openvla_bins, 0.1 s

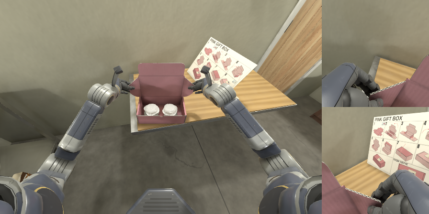R 162 -109 648, -58 5 81, 64 -58 50, 0, tips 15 40 124, 20 53 125, 4 53 124, -13 52 121, -27 51 109. L -156 -107 648, 58 5 81, 65 57 -50, 0, tips 15 -40 124, 21 -53 125, 5 -53 124, -13 -52 122, -27 -52 110. Base. Head 0 49. Camera 1365, 0 -66 -75

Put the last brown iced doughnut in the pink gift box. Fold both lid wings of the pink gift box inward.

125 129 127 129 138 139 0 128 128 128 128 128 128 128 128 128 128 128 128 128 128 128 130 129 126 128 117 117 0 128 128 128 128 128 128 128 128 128 128 128 128 128 128 128 128 128 128 128 128
